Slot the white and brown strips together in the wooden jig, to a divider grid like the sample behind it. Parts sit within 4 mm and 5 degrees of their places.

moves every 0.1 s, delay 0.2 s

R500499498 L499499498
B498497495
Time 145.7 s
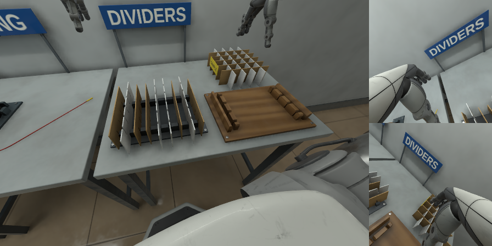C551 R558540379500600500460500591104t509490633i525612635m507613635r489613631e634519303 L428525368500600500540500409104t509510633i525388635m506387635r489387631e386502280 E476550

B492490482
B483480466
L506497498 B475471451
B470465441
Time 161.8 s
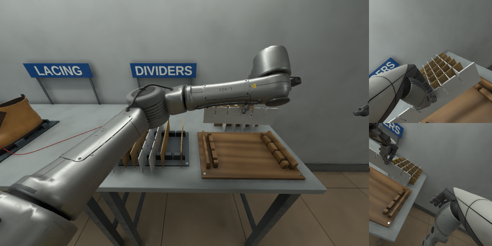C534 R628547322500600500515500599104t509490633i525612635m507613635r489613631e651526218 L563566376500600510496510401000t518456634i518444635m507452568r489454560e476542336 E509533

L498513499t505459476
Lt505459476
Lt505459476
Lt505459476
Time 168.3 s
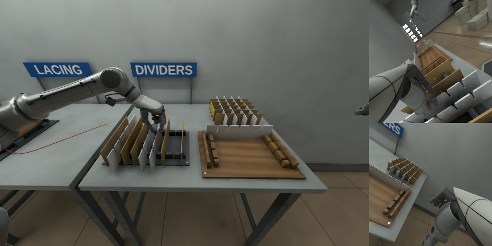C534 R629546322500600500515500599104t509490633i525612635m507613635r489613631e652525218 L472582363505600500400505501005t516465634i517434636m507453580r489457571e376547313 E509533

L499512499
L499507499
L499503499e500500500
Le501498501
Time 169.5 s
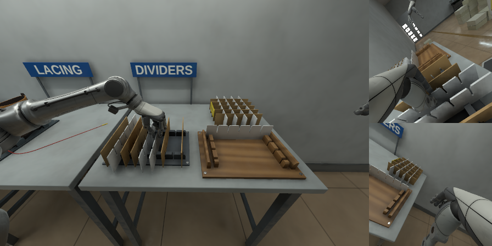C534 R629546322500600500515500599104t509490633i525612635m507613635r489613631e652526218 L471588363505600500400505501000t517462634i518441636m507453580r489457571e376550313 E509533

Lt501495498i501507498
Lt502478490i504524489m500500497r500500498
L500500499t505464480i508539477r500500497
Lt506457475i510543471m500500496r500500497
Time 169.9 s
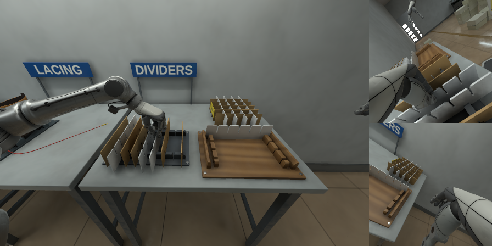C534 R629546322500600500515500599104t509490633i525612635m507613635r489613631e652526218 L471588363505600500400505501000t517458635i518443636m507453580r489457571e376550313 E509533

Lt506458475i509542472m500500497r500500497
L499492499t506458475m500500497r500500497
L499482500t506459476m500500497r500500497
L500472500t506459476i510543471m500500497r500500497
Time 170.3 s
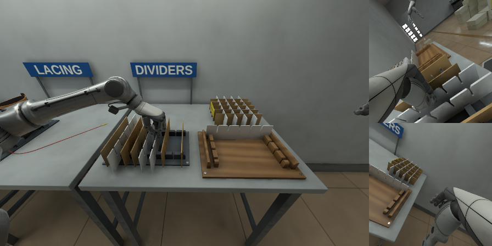C534 R629546322500600500515500599104t509490633i525612635m507613635r489613631e652526218 L472588363505600500400505501000t517457634i518445636m507453576r489457567e376550313 E509533

L500465499t506459476m500500497r500499497
L505457499t506459476m500500497r500499497
L512453499500499500500t506459476m500500497e513480510
L524463499500494500500t506459476m500500497r500499498e516481512
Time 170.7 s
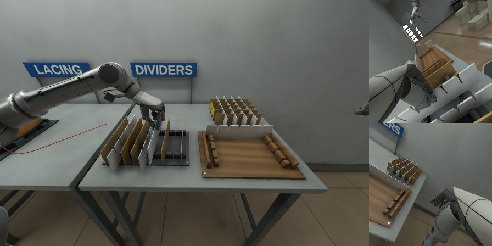C534 R629546322500600500515500599104t509490633i525612635m507613635r489613631e652526218 L472575363505600500400505501000t517456634i518445636m507453572r489456563e377546314 E509533

L533477499501487500500t506459476m500499498
L536489499501483499500t506459476m500499498r500499499
L536496499501482499500t505459476r500498499
L535499499501481499500t505459476
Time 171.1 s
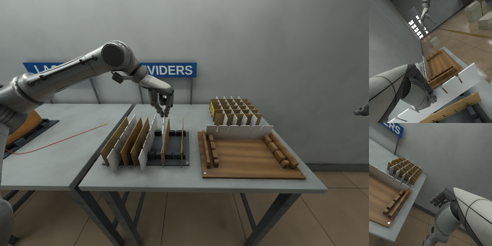C534 R629546322500600500515500599104t509490633i525612635m507613635r489613631e652526218 L483562363505600501401505488000t517456634i518445636m507452568r489455561e383538318 E509533

L535500498501481499500t505459476
L535500498501481498500t505459476
L535500499502482498500t505459476
L535500499502482499500t505459476
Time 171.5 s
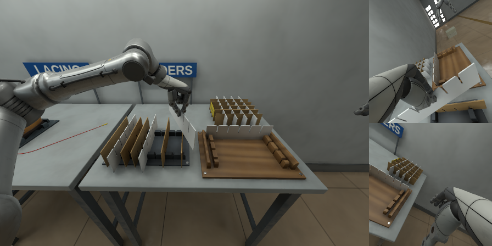C534 R629546322500600500515500599104t509490633i525612635m507613635r489613631e652526218 L499561363505600503408505461000t517456634i518445636m507451568r489453560e391535324 E509533

L535500499501481499500t505459476
L535500499501481499500t505459476
L535500499502482499500t505459476
L535500499502482499500t505459476e543493513
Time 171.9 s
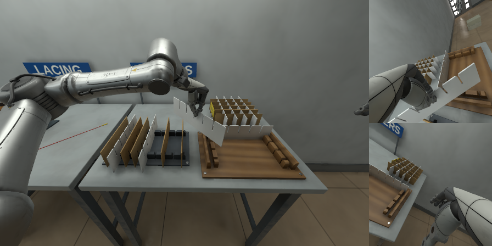C534 R629546322500600500515500599104t509490633i525612635m507613635r489613631e651526218 L515561363505600505423507437000t517456634i518445636m507451568r489453560e404534331 E509533

L535500498501481499500t505459476e546491511
L535499499501481499500t505459476
L535499499501482499500t505459476
L534500499501482500500t505459476
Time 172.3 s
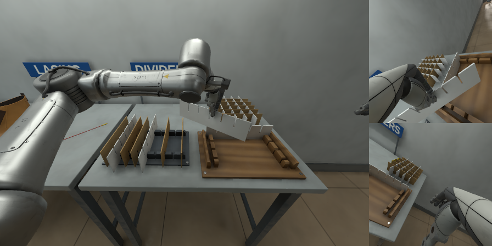C534 R629546322500600500515500599104t509490633i525612635m507613635r489613631e651525218 L530561363504600507443508418000t517456634i518445636m507451568r489453560e422530337 E509533

L534500499501482500500t505459476
L535499499502482499500t505459476
L535499499502481499500t505459476
L535502499501482500500t505459476e555494491
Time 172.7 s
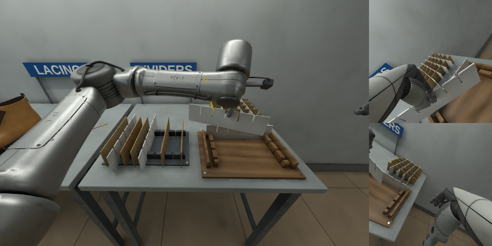C534 R628546322500600500515500599104t509490633i525612635m507613635r489613631e651525217 L546561364502600509468509406000t517456634i518445636m507451568r489453560e444527339 E509533

L536507499501483500500t505459476e556496488
L531518499501487499500t505459476
L524530499501492499500t505460476
L513530500t505460476
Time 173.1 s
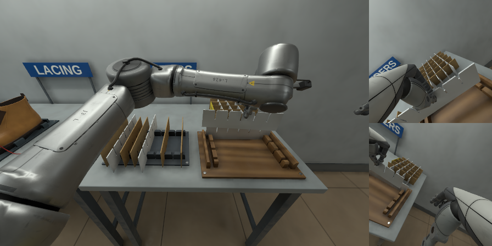C534 R628546322500600500515500599104t509490633i525612635m507613635r489613631e651525218 L561564364500599510494510401000t517456634i518445636m507451568r489453560e467525336 E509533

L504522499t505460476
L499512499t505460477
Lt505460477
Lt505460477
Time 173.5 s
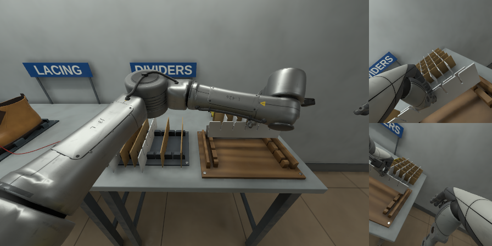C534 R628546322500600500515500599104t509490633i525612635m507613635r489613631e651525217 L567575364500599511499511401000t517456633i518444636m507451568r489453560e476531334 E509533

L499499499t505460476
Lt505460476
L498502499500499500500t505460477
L498506499t505460477
L498509500501499500500t505460477
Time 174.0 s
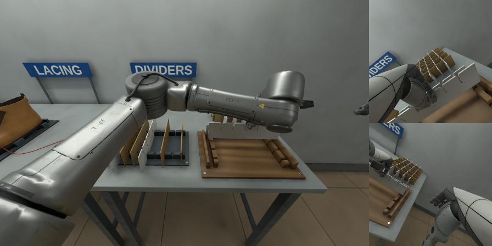C534 R628546322500600500515500599104t509490633i525612635m507613635r489613631e651525218 L567576364500599511499511401000t517456633i518444636m507451568r489453560e476533335 E509533

L499510500t505460476
L499512499t504460476
L499514499t504460476
L498513499t504460477e500508501
